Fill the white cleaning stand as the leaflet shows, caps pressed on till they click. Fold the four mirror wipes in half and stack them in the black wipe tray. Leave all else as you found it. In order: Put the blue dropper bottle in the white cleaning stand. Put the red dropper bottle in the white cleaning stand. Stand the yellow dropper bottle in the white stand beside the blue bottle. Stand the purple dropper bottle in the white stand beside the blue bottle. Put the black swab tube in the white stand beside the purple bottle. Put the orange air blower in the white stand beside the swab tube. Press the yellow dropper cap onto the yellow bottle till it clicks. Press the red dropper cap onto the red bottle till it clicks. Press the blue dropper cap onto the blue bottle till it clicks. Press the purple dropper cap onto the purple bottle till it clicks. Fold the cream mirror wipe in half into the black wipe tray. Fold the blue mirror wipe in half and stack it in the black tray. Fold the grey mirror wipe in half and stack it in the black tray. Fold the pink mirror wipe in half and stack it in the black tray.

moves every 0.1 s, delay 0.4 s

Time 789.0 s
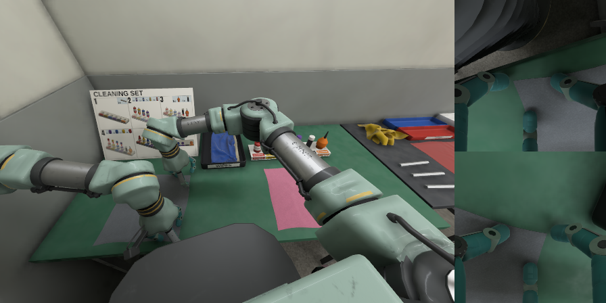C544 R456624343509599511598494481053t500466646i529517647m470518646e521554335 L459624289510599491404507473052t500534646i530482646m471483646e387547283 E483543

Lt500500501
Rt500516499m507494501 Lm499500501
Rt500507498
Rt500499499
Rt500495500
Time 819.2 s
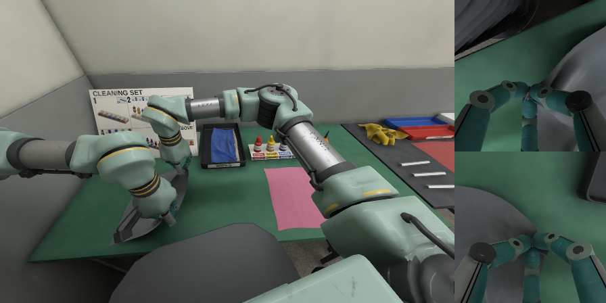C544 R458607338497600510597505476003t500492646i511506647m494506646e530545337 L459606295506600501403506478003t500508646i510495647m492494646e388542282 E483543

hold
R500495498 L500495499500500499500
R500491498501500501500 L500491499
R500485499502500501500 L500485499501499499500
R500481500502500502500 L501481500e498488496
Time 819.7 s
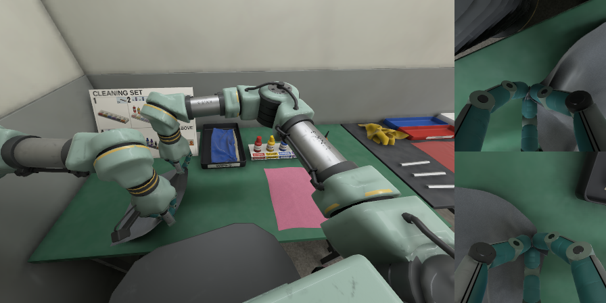C544 R458606338497599510597506475003t500492646i511506647m494506646e530544337 L459606295506600501403506478003t500508646i510495647m492494646e388542282 E483543

R500477500502500502500 L501477500501500499500e497485494
R500475501502500502500 L501475501501500498500e498485493
R501474501503500502500 L500474501502500498500e497485492
R500474502503500502500 L500474501
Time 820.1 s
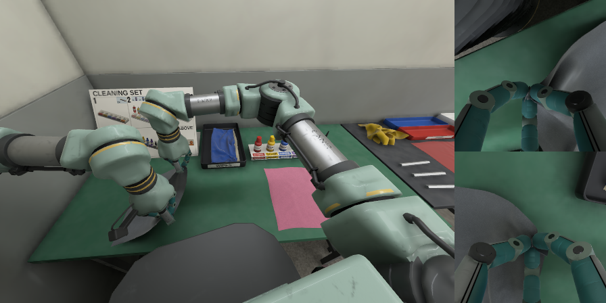C544 R458603338496599511597507476003t500492646i511506647m494506646e530542336 L459602295507600501403507478003t500508646i510495647m492494646e387539281 E483543

R500474502503500502500 L500474501502499499500
R500475502503500502500 L501475502501499498500
R501475503503500502500 L501475503501499498500
R501475503503500502500 L501476503501500498500
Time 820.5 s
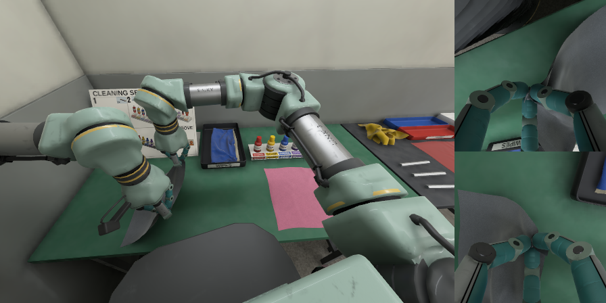C544 R457594339493599514597510476003t500492646i511505647m494506646e531536336 L459594295509600503403509478003t500508646i510495647m492494646e386533278 E483543

R502475503503500503500 L501476503502500499500
R502475503 L501476503502499499500
R503476503503500503500 L502476503502499499500
R504476504 L504476504501499498500
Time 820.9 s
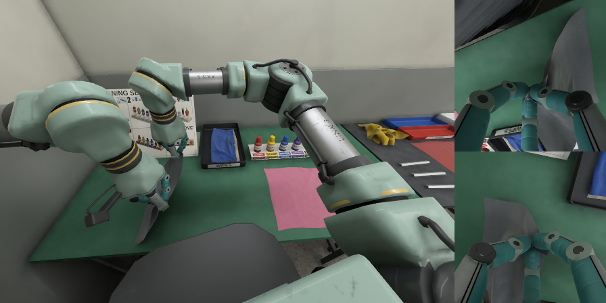C544 R457586340491598518596513476003t500492646i510505647m494506646e532531335 L459586296511599505403512477003t500508646i510495647m492494646e385529276 E483543

R505477506503500503500 L506476506501500498500
R507477507503501503500 L507476507502500498500
R508477508503501503500 L509477508
R510477508503500503500 L510478508502499499500
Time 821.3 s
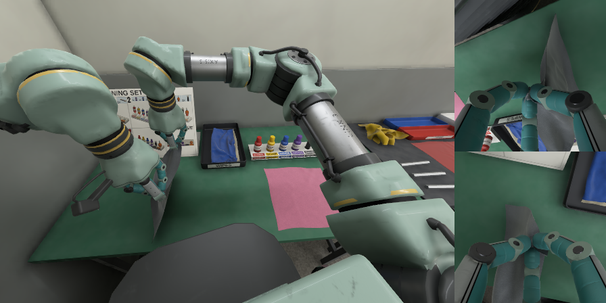C544 R457577341488597521596517477002t500492646i510505647m494506646e535526334 L459577298512599507404514477003t500508646i510495647m492494646e386525274 E483543

R510477509503500503500 L511478509502499498500
R511478510503500503500 L512478509
R511481509 L511480509501500498500
R510483508502501502500 L510483507501500499500
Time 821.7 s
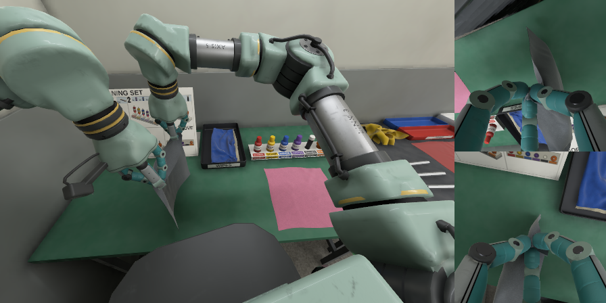C544 R459570344485596524595521477002t500492646i510505647m494506646e539522333 L462569301514599509404516477003t500508646i510495647m492494646e388520275 E483543

R508487506 L507487506
R505490504 L506491504
R503494501501500500500 L504494502501500499500
L502497500
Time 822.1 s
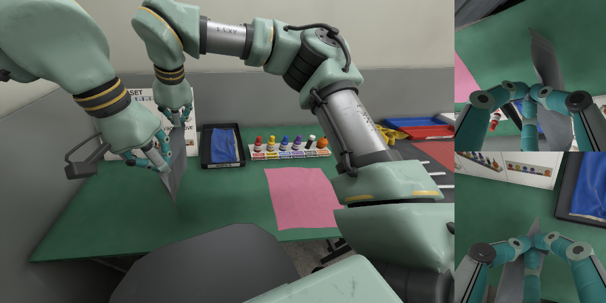C544 R462562348482595527594525477002t500492646i510505647m494506646e543519332 L465562304517598511405519476003t500508646i510495647m492494646e391517276 E483543

hold
hold
hold
hold
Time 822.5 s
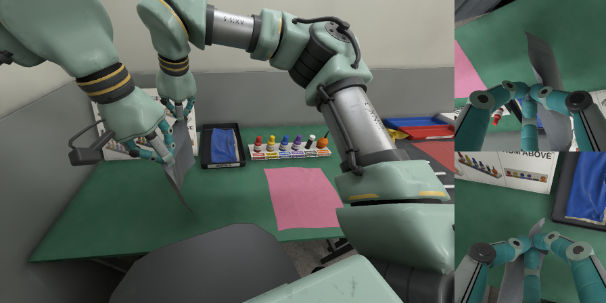C544 R464560350481594528594526477002t500492646i510505647m494506646e544517331 L467559306517598511405520476003t500508646i510495647m492494646e392516276 E483543

hold
hold
hold
hold
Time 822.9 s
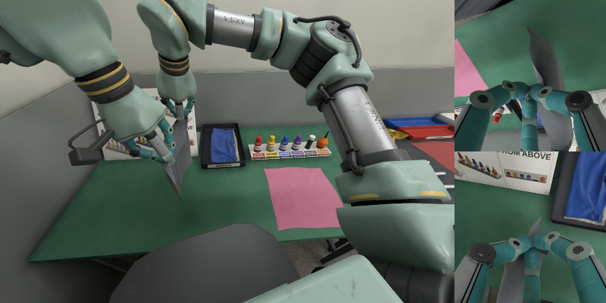C544 R464560350481594528594526477002t500492646i510505647m494506646e544517331 L467559306518598512405520476003t500508646i510495647m492494646e392516276 E483543

hold
hold
hold
hold
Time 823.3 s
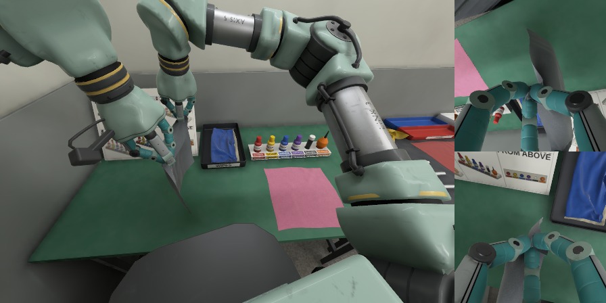C544 R464560350481594528594526477002t500492646i510505647m494506646e544517331 L467559306518598512405520476003t500508646i510495647m492494646e392516276 E483543

hold
hold
hold
hold
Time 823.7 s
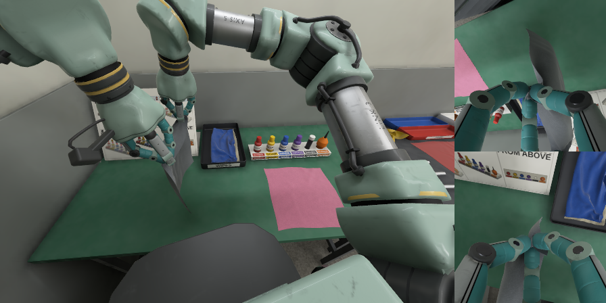C544 R464560350481594528594526477002t500492646i510505647m494506646e544517331 L467559306518598512405520476003t500508646i510495647m492494646e392516276 E483543

hold
hold
hold
hold
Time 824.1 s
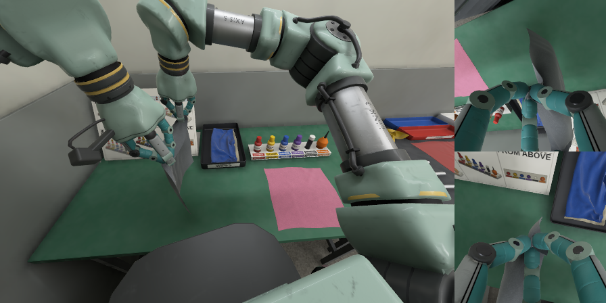C544 R464560350481594528594526477002t500492646i510505647m494506646e544517331 L467559306518598512405520476003t500508646i510495647m492494646e392516276 E483543

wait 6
R501499500
R504498501e502505502 L504498501
R508497503501500501500 L507497503
R513495506 L513496506501499500500
R517494508502501502500 L516495508
R519493511503501502500 L520494510
R521493512503501502500 L521494512501499499500
R521493514503501502500 L522494513
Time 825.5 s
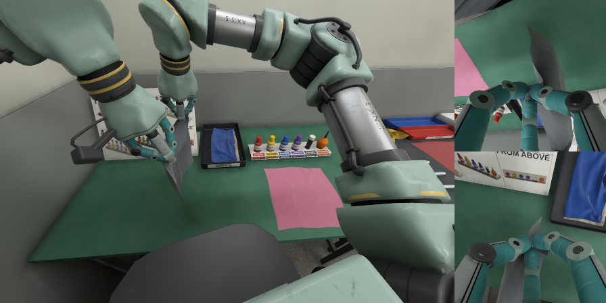C544 R466559351480594529594527477002t500492646i510505647m494506646e547518332 L468559307518598512405520476003t500508646i510495647m492494646e394515277 E483543

R521493514503501502500 L521494514502499499500
R520493515503501502500 L520494515
R519493515502501502500 L519494515502499498500
R518494516502501502500 L518495515
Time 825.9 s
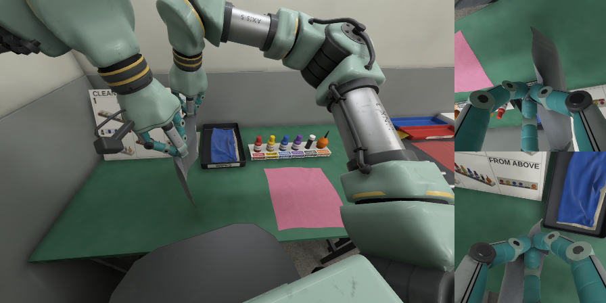C544 R472557355479592532593529477002t500492646i510505647m494506646e554518332 L475557311518598513405521475003t500508646i510495647m492494646e401514281 E483543

R518494516503501502500 L517495515
R516495516503501502500 L516496516501500499500
R516495516503501502500 L515496516502499499500
R515495517503501502500 L514496516
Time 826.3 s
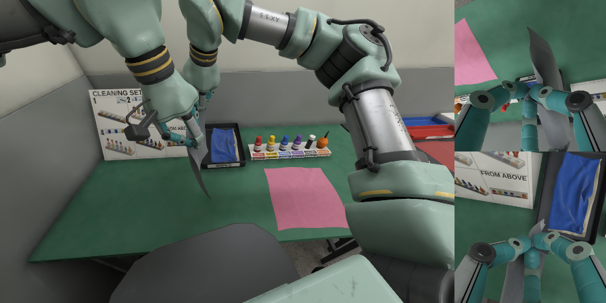C544 R479555361477591535592533477002t500492646i510505647m494506646e561519332 L482555317519597515406522475003t500508646i510495647m492494646e407513285 E483543

R514495517503501501500 L513497516502499499500
R512496517503501501500 L512497517
R511497518503501502500 L511498517501499498500
R510497519503501502500 L509498518501499498500
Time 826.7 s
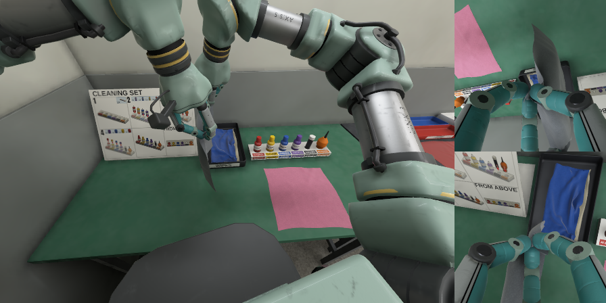C544 R484554367475589538591536477002t500492646i510505647m494506646e566520331 L487554323520597516406524474003t500508646i510495647m492494646e413512288 E483543

R510497519503502502500 L508499519
R509497520 L507499520502499499500
R508497521502502501500 L507499520
R507497522502501501500 L506499520502499499500
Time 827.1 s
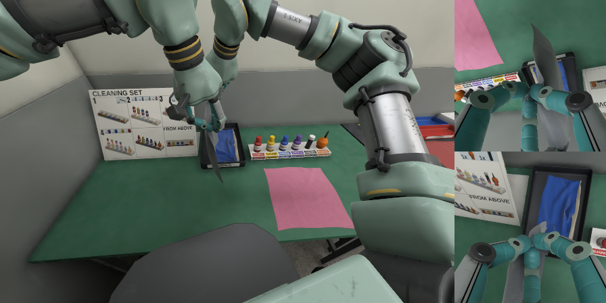C544 R489553374473587541589538477002t500492646i510505647m494506646e570522331 L492554330521596517407525474003t500508646i509495647m492494646e418512290 E483543

R506497522503501501500 L506499521
R506497523503501501500 L505499522501499498500
R506497523503502501500 L505498523
R506497523503502501500 L505498522501499498500
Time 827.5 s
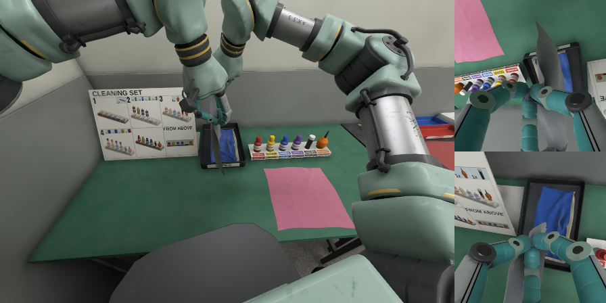C544 R492552382473586544588540476002t500492646i510505647m494506646e570523332 L494554338522596519407527473003t500508646i509495647m492494646e423513292 E483543

R505498523503501501500 L505498522
R506498522503501502500 L505499522502499499500
R506498522503501502500 L505499522
R506498522 L505499521
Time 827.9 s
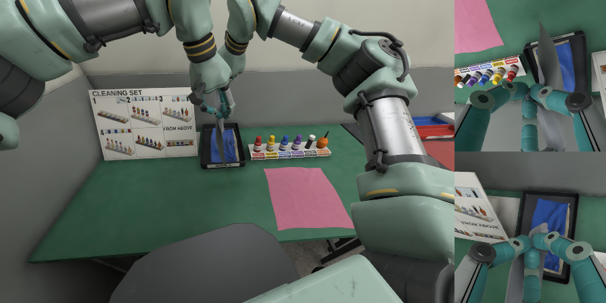C544 R494552391472584547587542476002t500492646i510505647m494506646e570524332 L496554346524595520408528472003t500508646i509495647m492494646e428514294 E483543

R506499522502501500500 L505500521
R506501521502502500500 L505502520
R506503521 L506504520501500500500
R507506521502501500500 L506507519
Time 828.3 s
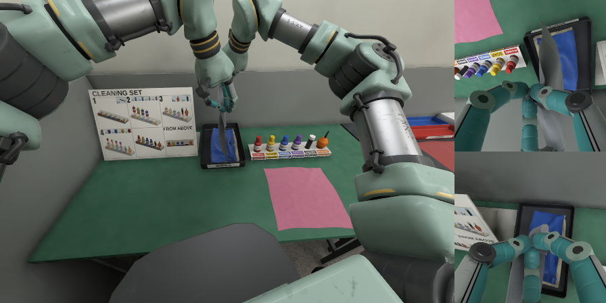C544 R497551399471582550586545476002t500492646i510505647m494506646e569526333 L498554355524595521409530472003t500508646i509495647m492494646e434515296 E483543

R507507520 L506509519501500501500
R506508518501501499500 L505510517
R505507515 L504509514501501501500
R503505511501501500500 L503507510
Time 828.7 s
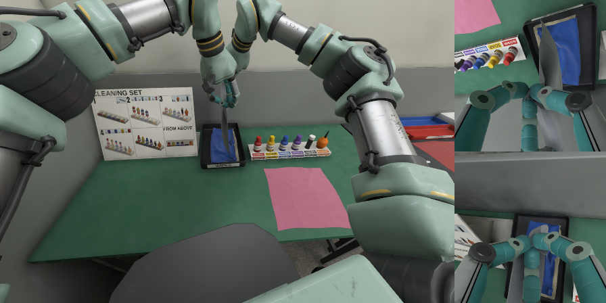C544 R499552408472581551586545476002t500492646i510505647m494506646e566527334 L500555363524595521409530472003t500508646i509495647m492494647e443517298 E483543

R502503507 L501504506
R501501503501501500500 L501502502
L500500499
hold
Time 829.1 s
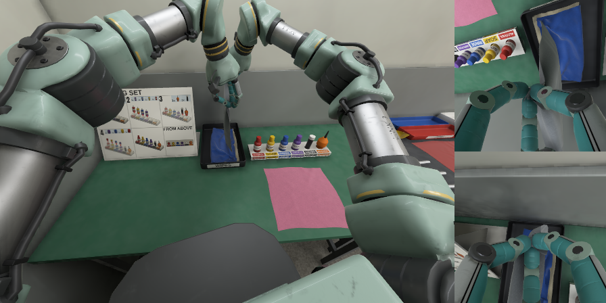C544 R503555416473581552586545475002t500492646i510505647m494506646e565528336 L504558370524595521408529473003t500508646i509495647m492494647e452520301 E483543

hold
hold
hold
hold
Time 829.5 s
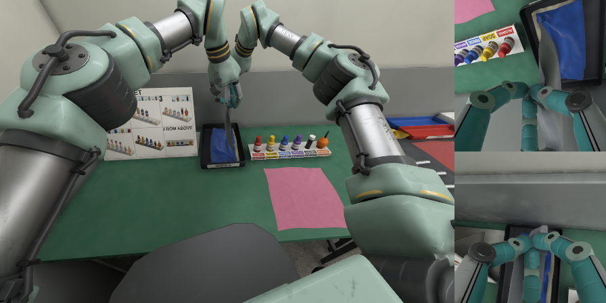C544 R503556417473581553585545474002t500492646i510505647m494506646e564529336 L504559372523595522408529474003t500508646i509495647m492494647e454520301 E483543

hold
hold
R498498497 L497499496
hold
L497499496
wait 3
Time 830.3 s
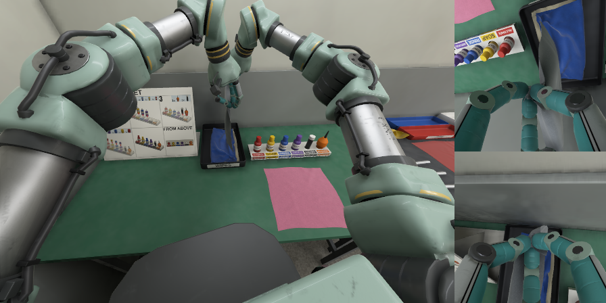C544 R503555417473581553585545474002t500492646i510505647m494506646e564529336 L504559372523595522408529474003t500508646i509495647m492494647e453520301 E483543

hold
hold
hold
hold
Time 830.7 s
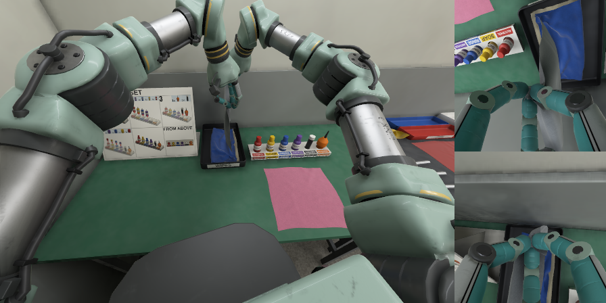C544 R501556416473581553586545475002t500492646i510505647m494506646e563530335 L502560371523595522408529473003t500508646i509495647m492494647e451521300 E483543

hold
hold
hold
R500499498 L500500497
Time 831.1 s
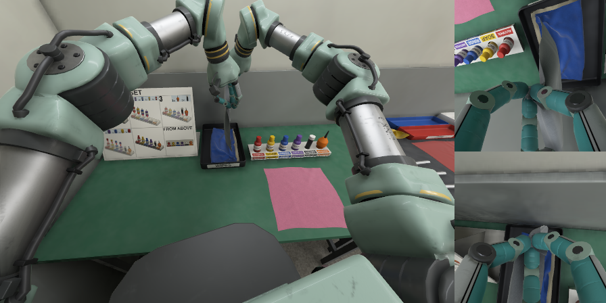C544 R503555417473581553585545474002t500492646i510505647m494506646e564529336 L504559372523595522408529474003t500508646i509495647m492494647e452520301 E483543

R501500498 L502502496
R502502497500499499500 L504504496500499500500
R503503497 L505506496
R504505497 L506507496500498500500
R505506497500499499500 L507508496
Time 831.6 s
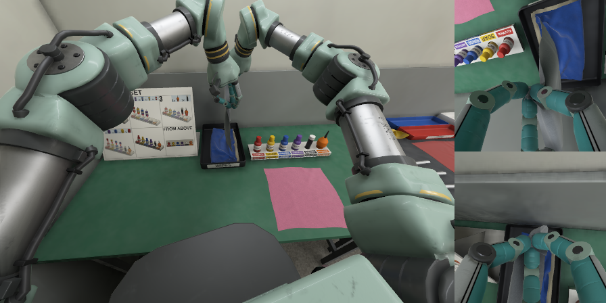C544 R503556417473581553585545474002t500492646i510505647m494506646e565529336 L504559372523595522408529474003t500508646i509495647m492494647e452520301 E483543

R505507497500498499500 L507509496499498499500
R505507497 L507510496
R505508497 L506510496
R504508497500499500500 L506510497500499500500
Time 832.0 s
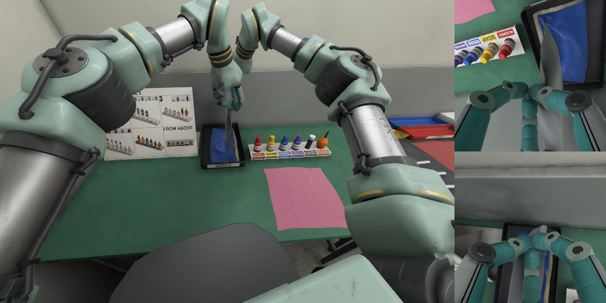C544 R505558417474581552586544475002t500492646i510505647m494506646e567530336 L506562371523595522408529472003t500508646i509495647m492494647e453522302 E483543

R504508498 L505509497
R504506498 L504508497
R503505498 L502506497
R502503498 L501504497
